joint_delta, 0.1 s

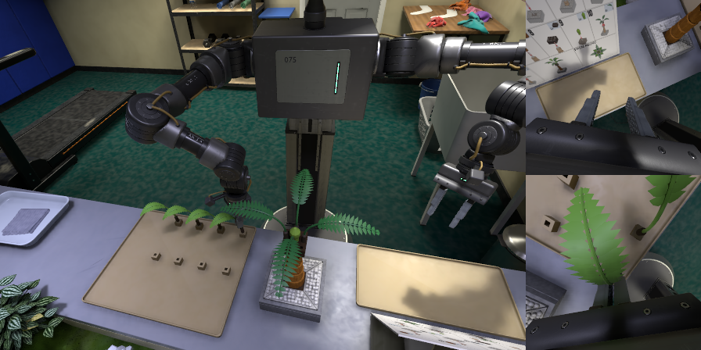R joints 90 24 -126 119 -60 -20 -130, 405 -212 79, 5 -5 -100, -76 -65 0, 5. L joints 117 67 -121 126 -55 -3 -72, 473 345 273, 32 -27 -91, -64 -77 0, 43. Torso joints 776. Base. Camera 993 24 845, -73 -17 -66, -17 98 -7

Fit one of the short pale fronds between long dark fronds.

R503501501503498503502496 B500500500
